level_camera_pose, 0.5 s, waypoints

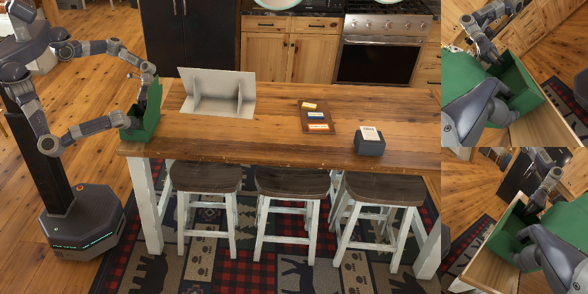R -470 1113 1514, 2 99 15, 12 -15 98, 4, tips 14 43 123, 23 61 124, 6 61 122, -10 44 56, -22 42 51. L -441 1122 1736, 0 99 -11, 13 11 99, 3, tips 7 -31 124, 19 -50 122, 6 -50 122, -10 -43 56, -22 -42 51. Base. Camera 1170, -1 62 78, 100 2 0
R383778628502599515512485598004t500500500i500500500m500500500r500500500l500500500 L390780684500599489513511599003t500500500i500500500m500500500r500500500l500500500 B500500500

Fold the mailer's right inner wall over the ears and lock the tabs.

R387780629502599516512484598000t509537478i498488496m500487492r500499500 L393783682500599488514512598000t504456478i500512494m497518487r500500501
